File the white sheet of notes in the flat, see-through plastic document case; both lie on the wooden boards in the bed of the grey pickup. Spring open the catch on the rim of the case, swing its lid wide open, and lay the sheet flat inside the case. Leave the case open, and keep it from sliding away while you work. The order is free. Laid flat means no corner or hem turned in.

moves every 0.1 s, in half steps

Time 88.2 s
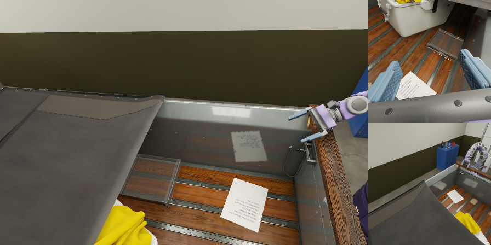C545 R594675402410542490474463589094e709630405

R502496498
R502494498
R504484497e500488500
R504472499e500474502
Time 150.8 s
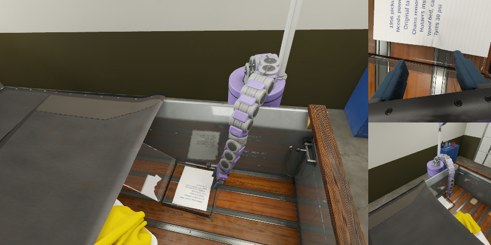C545 R514805421464593497500503600073e548689435

R536492500498534498507
R538494498498534498500
R536494500498534498507
R538492500498532500500
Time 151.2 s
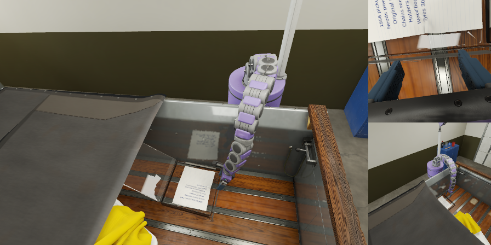C545 R521805420465594505526504597087e553687430

R538492500498532500506
R538496498498532498500
R536502500498530498500
R524520504500520498500
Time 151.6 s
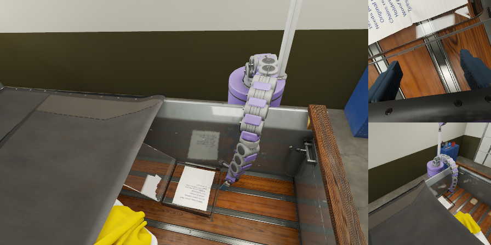C545 R529805419468594511547505588093e559687426

R512538505500508500500
R502552504500502500500
R498550500
R488528503
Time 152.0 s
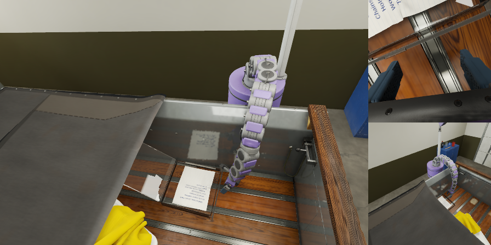C545 R529816419468594513549505587093e561698425

R479508513
R473496512
R465496514
R453496517
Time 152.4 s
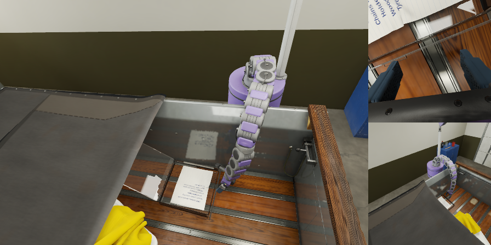C545 R523817421468594512548505587093e556700427

R445496520
R443496520
R441496520
R441496520
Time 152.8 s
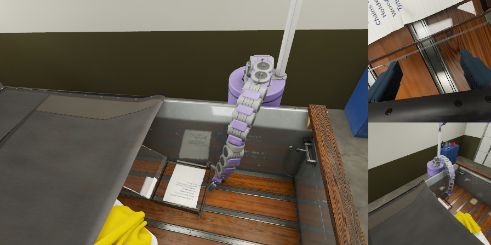C545 R509817426468594512548505587093e545700431

R440496522
R438498522
R439496520
R439498520
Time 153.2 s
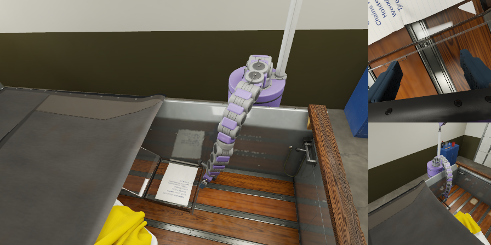C545 R496816430468594512548505588093e535700436

R440496522
R440496524
R440498524
R440498524
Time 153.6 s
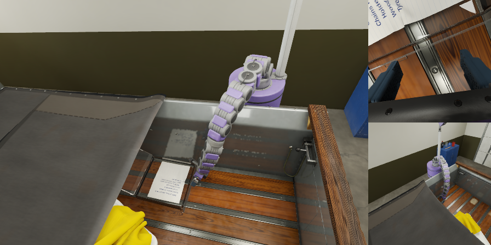C545 R485817434469594512548505588093e524702441

R444496522
R467496514
hold
hold
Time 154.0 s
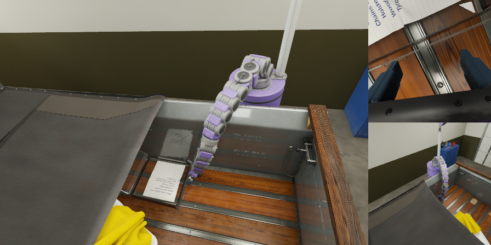C545 R477816437469594512548505587093e518702445

hold
R494498506
R488498507
R483496509
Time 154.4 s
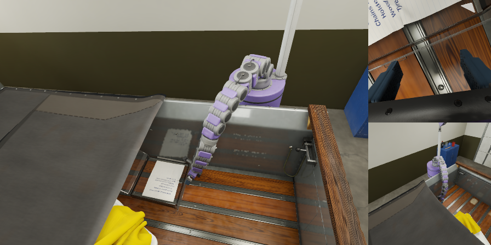C545 R475817438468594512548505587093e517703445

R481496509
R482496507
R482496507
R482496505
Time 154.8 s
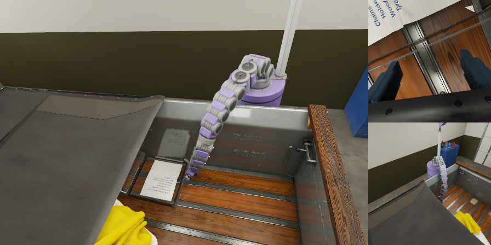C545 R471817439469594512548505588093e514703447

R482496507
R482496507
R482496505
R488496503
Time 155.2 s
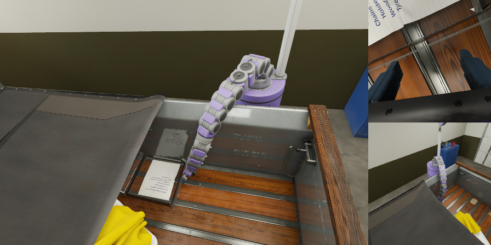C545 R468817440469594512548505587093e511704449

hold
hold
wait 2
R500496500
R498496500
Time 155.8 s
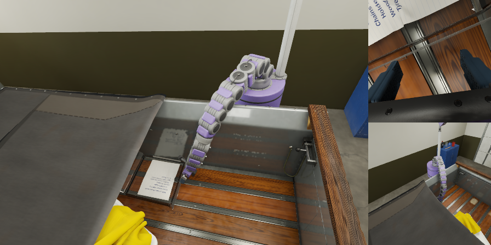C545 R467817440468594512548505587093e511704449

hold
hold
hold
R524474494
